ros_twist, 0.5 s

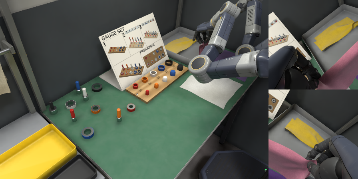R 500 -267 1036, 0 7 -100, 100 1 0, 0, tips 19 49 120, 27 58 126, 4 51 123, -12 55 119, -28 51 109. L 501 -79 1036, -2 -14 -99, -99 15 0, 0, tips 13 -40 121, 21 -46 124, 4 -53 122, -12 -53 119, -27 -87 110. Base. Camera 64 962 1602, 51 -56 -65, -74 -67 0

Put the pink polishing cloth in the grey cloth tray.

right_twist: {linear: {x: 0.000, y: -0.001, z: 0.000}, angular: {x: 0.00, y: 0.00, z: 0.00}}
right_gripper: {position: 0.000}
right_thumb: {thumb_x: 0.000, thumb_y: 0.000, thumb_z: 0.000}
right_index: {index_x: 0.000, index_y: 0.000, index_z: 0.000}
right_middle: {middle_x: 0.000, middle_y: 0.000, middle_z: 0.000}
right_ring: {ring_x: 0.000, ring_y: 0.000, ring_z: 0.000}
right_little: {little_x: 0.000, little_y: 0.000, little_z: 0.000}
left_twist: {linear: {x: 0.000, y: -0.001, z: 0.000}, angular: {x: 0.00, y: 0.00, z: 0.00}}
left_gripper: {position: 0.000}
left_thumb: {thumb_x: 0.000, thumb_y: 0.000, thumb_z: 0.000}
left_index: {index_x: 0.000, index_y: 0.000, index_z: 0.000}
left_middle: {middle_x: 0.000, middle_y: 0.000, middle_z: 0.000}
left_ring: {ring_x: 0.000, ring_y: 0.000, ring_z: 0.000}
left_little: {little_x: 0.000, little_y: 0.000, little_z: 0.000}
cmd_vel: {linear: {x: 0.094, y: -0.142}, angular: {z: 0.000}}
